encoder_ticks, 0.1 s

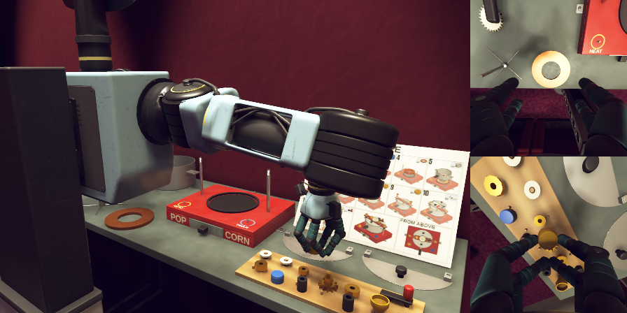R joints 106 103 -124 132 74 -79 62, 305 -380 913, 0 -1 -100, 86 -50 1, 24, tips 19 -21 130, 19 19 131, -19 6 127, -19 -6 127. L joints 91 85 -80 138 -82 97 -36, 323 279 1053, 0 0 -100, -1 -100 0, 85, tips 19 51 131, 19 -51 131, -19 -50 131, -19 50 131. Torso joints 738. Base. Camera -364 -626 1301, 79 56 -25, 57 -82 -1
3250,3223,638,3551,2890,1149,2752,24,19,-21,130,19,19,131,-19,6,127,-19,-6,127,3085,3013,1134,3623,1118,3154,1636,85,19,51,131,19,-51,131,-19,-50,131,-19,50,131,738,0,0,2048

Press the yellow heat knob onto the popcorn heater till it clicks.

3219,3052,644,3594,2904,1190,2954,9,19,-11,127,19,1,124,-19,2,125,-19,-2,125,3085,3013,1134,3623,1117,3152,1635,85,19,51,131,19,-51,131,-19,-51,131,-19,51,131,739,0,0,2048
